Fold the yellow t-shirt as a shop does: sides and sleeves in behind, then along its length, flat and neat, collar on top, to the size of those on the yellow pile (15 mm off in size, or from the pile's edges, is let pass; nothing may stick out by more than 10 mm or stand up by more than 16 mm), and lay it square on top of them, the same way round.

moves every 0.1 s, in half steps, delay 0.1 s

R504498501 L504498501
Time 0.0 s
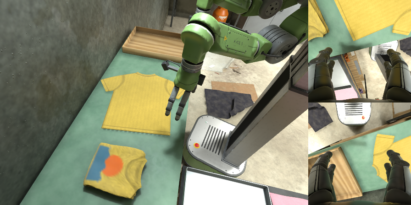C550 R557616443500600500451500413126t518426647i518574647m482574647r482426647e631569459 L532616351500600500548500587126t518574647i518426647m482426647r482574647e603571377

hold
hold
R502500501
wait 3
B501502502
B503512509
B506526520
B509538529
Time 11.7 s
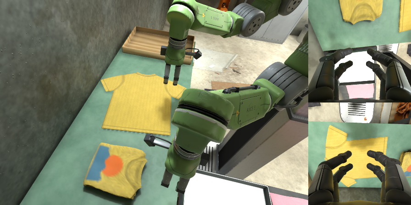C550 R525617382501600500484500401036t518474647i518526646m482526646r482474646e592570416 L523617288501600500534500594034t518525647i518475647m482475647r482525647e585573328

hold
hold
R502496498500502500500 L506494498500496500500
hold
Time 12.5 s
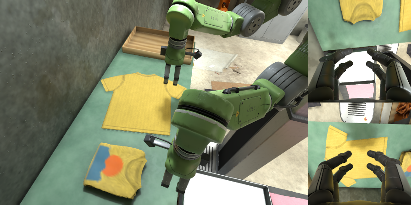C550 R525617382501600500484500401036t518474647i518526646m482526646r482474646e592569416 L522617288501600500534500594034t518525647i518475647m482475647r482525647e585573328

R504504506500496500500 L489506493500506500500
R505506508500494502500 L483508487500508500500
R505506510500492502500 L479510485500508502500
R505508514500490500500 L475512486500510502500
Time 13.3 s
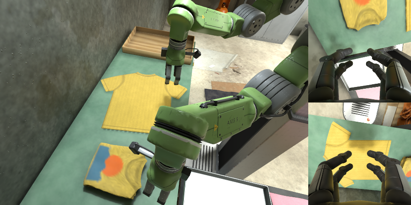C550 R526621386501600500496500400036t518474647i518526646m482526646r482474646e595571418 L513622283501600500547499588034t518525647i518475647m482475647r482525647e577575323

R509516519500482500500 L460520503500520502500
R510518521500482500500 L461520511498522502500
R510518523500480500500 L459520519498524502500
R512522523500480500500 L460520527500524502500
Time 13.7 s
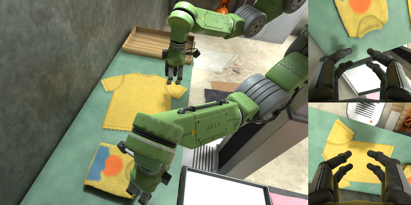C550 R528624390501600500508500400036t518474647i518526646m482526646r482474646e597572419 L504627284501600500560500580034t518525647i518475647m482475647r482525647e571577320

R514522523500480500500 L462520535500524500500
R514522523500478502500 L465520545500526502500
R514520523500476502500 L470520552500528502500
R516522523500476500500 L474520562500528502500
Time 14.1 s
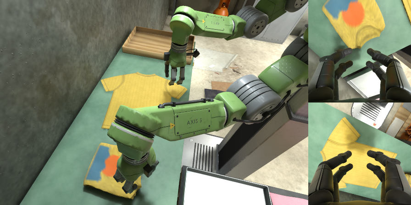C550 R530629395500600500524500403036t518474647i518526646m482526646r482474646e601574421 L496631291501600500574500568034t518525647i518475647m482475647r482525647e566578321

R516522523500478500500e508502505 L481520568500528500500e497516516
R518524523500478500500 L487518573500528502500
R518524521500476502500 L494518577500528502500
R518524521500476502500 L502518578500528502500
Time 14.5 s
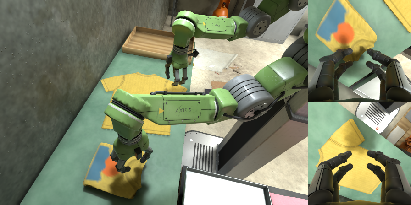C550 R533634399500600500539500408036t518474647i518526646m482526646r482474646e605574423 L492636305500600499586500552034t518525647i518475647m482475647r482525647e566581324

R520524521500476500500 L510520580502528500500
R520522521500478500500 L518520581502528500500
R519522519500478500500 L524518578502528500500
R521522517500478500500 L531518574500526500500
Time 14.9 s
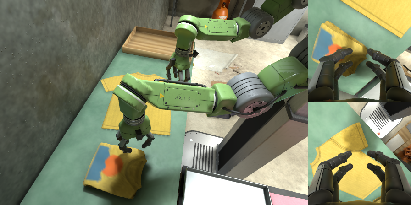C550 R536639403500600500554500416036t518474647i518526646m482526646r482474646e609576425 L494640321500600499594500534034t518525647i518475647m482475647r482525647e569583328

R519520515500480500500 L537516570502524500500
R519520513500480500500 L543516565502524500500
R519518513500482502500 L546516559502522500500
R517518513500482502500 L550516553500520500500
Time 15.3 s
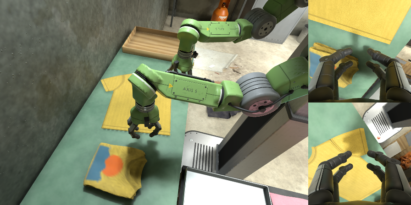C550 R540643406500600500566500425036t518474647i518526646m482526646r482474646e613576426 L501643335500600499599500516034t518525647i518475647m482475647r482525647e577585331

R517516511500484500500 L551514546502520500500
R515514509500486500500 L553514540502518500500
R515514509500488500500 L551514534502516500500
R513512507500488500500 L548512529500514500500
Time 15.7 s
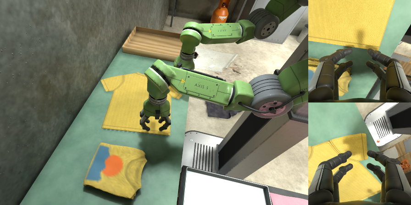C550 R543647408500600500574500432036t518474647i518526646m482526646r482474646e616577427 L511647345500600500600500503034t518525647i518475647m482475647r482525647e586586331

R512510505500488500500 L544510523500512500500
R510508503500492500500 L539508517502510500500
R508506503500494500500 L533506512502508500500
R506504504500496502500 L523504508500506500500
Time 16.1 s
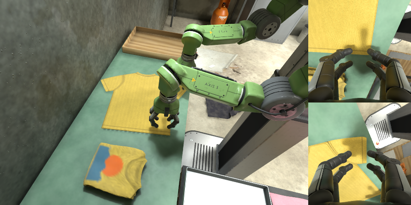C550 R544649409500600500578500438036t518474647i518526646m482526646r482474646e619577428 L520649349499600500600501495034t518525647i518475647m482475647r482525647e594586329

R504502502500496502500 L515502507500504498500
L508502503
R500500500 Le504508498
L502500500
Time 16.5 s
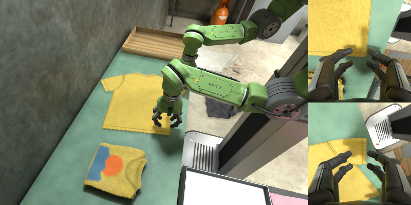C550 R545649409499600500580501439036t518474647i518526646m482526646r482474646e620577428 L523649350500600500600500492034t518525647i518475647m482475647r482525647e596586328

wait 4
R502498500
hold
hold
R502502500 L502502500
R502510500 L502510500
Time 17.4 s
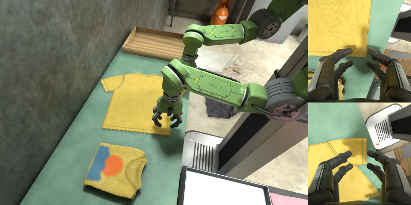C550 R545649409499600500580501439036t518474647i518526646m482526646r482474646e620577428 L523649350500600500600500492034t518525647i518475647m482475647r482525647e596586328

R502520500 L502520500
R502526500 L502526500
R502528500 L504526500500502500500
R500526500 L502524500
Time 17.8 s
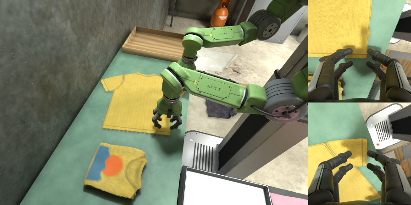C550 R545653409499600500580501439036t518474647i518526646m482526646r482474646e619578428 L523653350500600500600500492034t518525647i518475647m482475647r482525647e596587328

R500524500 L502522500
R502520502 L502522500
R502520500 L502520500500500502500
R500516500500498500500 L502518500
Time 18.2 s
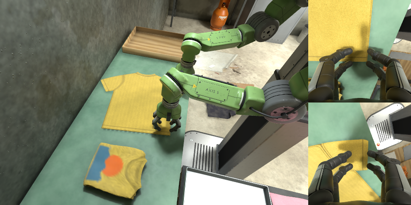C550 R545658410500600500580501439036t518474647i518526646m482526646r482474646e619580428 L523658350500600500600500492034t518525647i518475647m482475647r482525647e596588328

R502516500 L502514500
R502512500 L502512500
R500508500 L502510500
R500506500
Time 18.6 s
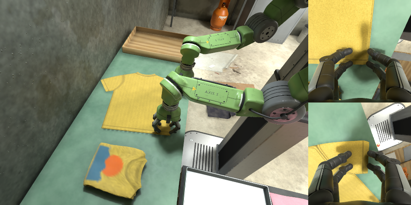C550 R545661410500600500580500440036t518474647i518526646m482526646r482474646e618581427 L523661350500600500600500492034t518525647i518475647m482475647r482525647e596589328

L502504500
hold
hold
R500502502t500502500i500498500m500498500r500502500 L500502500t500497500i500502500m500502500r500497500
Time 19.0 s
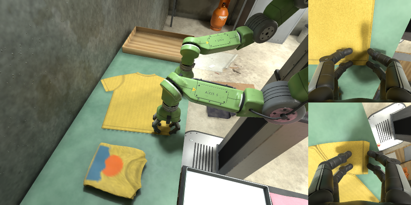C550 R545662410500600500580501440036t518474646i518526646m482526646r482474646e618581427 L523662350499600500600501491034t518525647i518475646m482475646r482525647e596589328

R498502504t500505500i500496500m500496500r500504500 L498502500t500495500i500504500m500504500r500495500
R496502504i500496500m500496500 L496502500t500495500m500504500
R496502504t500505500i500496500m500496500r500504500 L496502500t500496500i500504500m500504500r500495500
R498502504i500496500m500496500r500504500 L498502500i500504500m500504500
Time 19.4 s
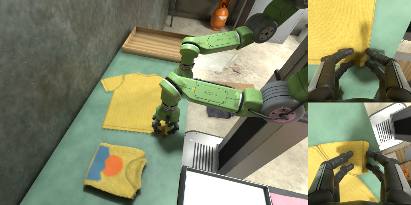C550 R544662410500600500580501440028t518479646i518523646m482522646r482478646e617582427 L522662350499600500600501491025t518520647i518478646m482479646r482521646e596589329

R498502504t500504499i500494499m500494499r500505499 L498502500t500491497i500511497m500511497r500488496
Rt500513495i500482493m500481493r500518493 Lt500484494i500521492m500522492r500478491
Rt500520492i500473488m500473488r500527488 L500502500t500485494i500519492
Rt500513495i500482492m500482492r500518492 Lt500494499i500508498m500508498r500492498
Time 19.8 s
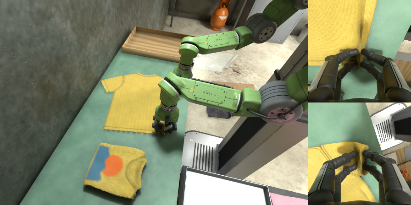C550 R544662411500600500580500440005t518489643i518510642m482509643r482490642e617582427 L521662350500600500600500491002t518509643i518491643m482490643r482508643e595589329

R500498500t500505499i500493499m500493498r500508498 Lt500498500i500503500m500504499r500497500
Rt500502500i500497500m500497500r500503500 Lt500499501i500501501m500501500r500499501
Rt500500501i500500501m500499501r500501501 Lt500500501i500500501m500500501r500500501
Rt500500501i500502501m500500501r500499501 Li500499501m500499501r500501501
Rt500499501i500503502m500502502r500498502 Li500498501
Lm500499501r500501501
Rt500500501 Lr500500501
Rt500507498i500491496m500490496r500510496 Lt500494498i500509497m500509497r500490497
